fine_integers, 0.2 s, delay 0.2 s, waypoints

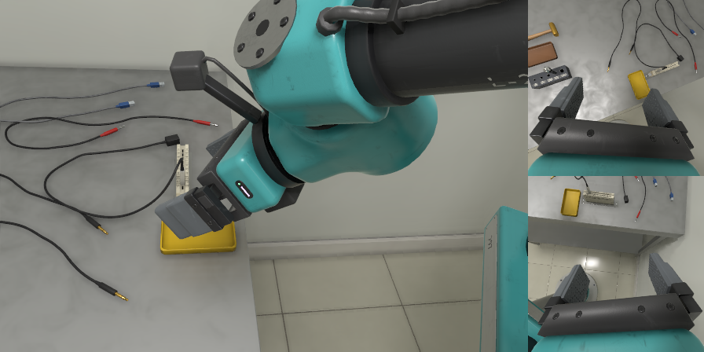R 505 -241 251, 56 40 -73, 69 -71 14, 94. L 566 213 265, 69 4 -73, 2 -100 -4, 94. Camera 424 486 582, 20 -69 -70, -92 -38 11
50486,-24100,25077,-25517,-11151,-10830,9400,56608,21334,26457,-28804,-5,-11477,9400

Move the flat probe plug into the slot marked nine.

50491,-24097,25083,-25508,-11150,-10833,9400,56527,13306,21128,-29289,-630,-10471,8400
